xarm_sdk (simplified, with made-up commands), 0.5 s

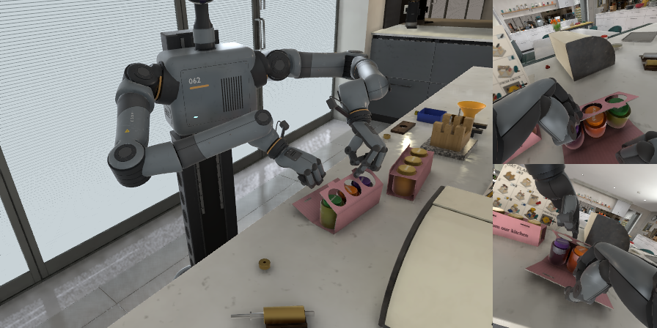R 449 158 50, 14 39 -91, 92 28 26, 0, tips 17 23 124, 23 32 84, 6 35 77, -12 33 68. L 527 231 103, 12 -41 -90, -96 -29 1, 0, tips 23 -44 81, 23 -45 123, 6 -44 75, -13 -40 67. Base. Camera 1218 -373 587, -82 34 -45, 41 91 -5
right.set_servo_cartesian([449.4, 158.0, 49.7, 164.0, -19.1, 112.1])
right.set_gripper_position(0)
right.move_thumb(17.2, 22.9, 123.5)
right.move_index(23.3, 32.4, 83.6)
right.move_middle(5.6, 35.1, 76.6)
right.move_ring(-12.4, 33.0, 67.7)
left.set_servo_cartesian([526.7, 231.0, 102.6, 179.3, -25.3, -72.6])
left.set_gripper_position(0)
left.move_thumb(23.5, -44.2, 80.7)
left.move_index(23.3, -45.3, 122.9)
left.move_middle(5.6, -43.7, 74.9)
left.move_ring(-13.1, -40.2, 67.2)
base.move(0.0, 0.0, 0.0)

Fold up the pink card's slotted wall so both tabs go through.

right.set_servo_cartesian([449.5, 158.2, 49.6, 164.0, -19.0, 112.1])
right.move_thumb(17.1, 23.0, 123.5)
right.move_index(23.1, 32.4, 84.2)
right.move_middle(5.6, 35.2, 76.6)
right.move_ring(-12.2, 32.6, 68.2)
left.set_servo_cartesian([520.0, 228.5, 95.6, 181.1, -25.1, -73.4])
left.move_thumb(24.0, -43.6, 80.3)
left.move_index(23.3, -48.1, 124.1)
left.move_middle(5.6, -43.4, 74.7)
left.move_ring(-13.0, -40.2, 67.1)
